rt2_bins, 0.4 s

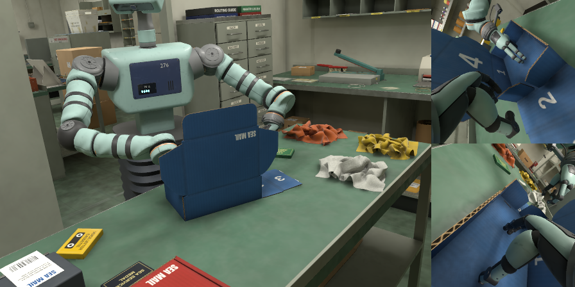R 480 -12 13, 1 3 -100, 1 100 3, 81, tips 13 -10 103, 18 89 104, 3 90 105. L 518 186 90, 23 -1 -97, -25 96 -7, 26, tips 13 -13 90, 13 -66 92, 5 -37 62. Base. Camera 1414 -355 510, -87 37 -32, 42 91 -7

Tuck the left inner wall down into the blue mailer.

0 128 128 128 128 128 128 28 128 128 128 128 128 128 128 127 128 120 165 110 115 132 177 173 128 128 128 128 128 128 128 128 128 128 128 128
